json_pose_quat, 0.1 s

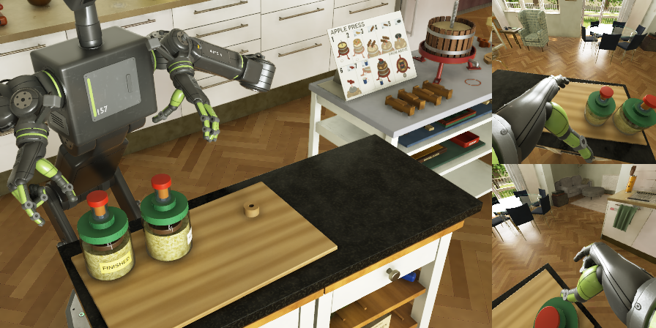R 458 -379 233, 62 17 -77, 26 -97 0, 46, tips 15 5 124, 15 88 125, 7 43 74, -10 40 66, -22 39 60. L 433 -41 250, 12 -59 -79, -98 -19 -1, 96, tips 15 31 112, 21 -124 112, 4 -124 114, -13 -124 110, -28 -117 92. Base. Camera 1318 -705 888, -59 59 -56, 71 70 -2
{"right": {"position": [0.458, -0.379, 0.233], "rotation": [0.045, -0.932, -0.124, -0.338], "gripper": 0.046, "thumb": [0.015, 0.005, 0.124], "index": [0.015, 0.088, 0.125], "middle": [0.007, 0.043, 0.074], "ring": [-0.010, 0.040, 0.066], "little": [-0.022, 0.039, 0.060]}, "left": {"position": [0.433, -0.041, 0.250], "rotation": [0.201, 0.729, -0.605, 0.249], "gripper": 0.096, "thumb": [0.015, 0.031, 0.112], "index": [0.021, -0.124, 0.112], "middle": [0.004, -0.124, 0.114], "ring": [-0.013, -0.124, 0.110], "little": [-0.028, -0.117, 0.092]}, "base": [0.000, 0.000, 0.000]}

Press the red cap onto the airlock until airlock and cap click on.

{"right": {"position": [0.458, -0.380, 0.233], "gripper": 0.045}, "left": {"position": [0.450, -0.066, 0.223], "rotation": [0.198, 0.754, -0.562, 0.276], "thumb": [0.015, 0.030, 0.113], "index": [0.021, -0.122, 0.113], "middle": [0.004, -0.121, 0.116], "ring": [-0.013, -0.123, 0.111], "little": [-0.029, -0.119, 0.091]}}
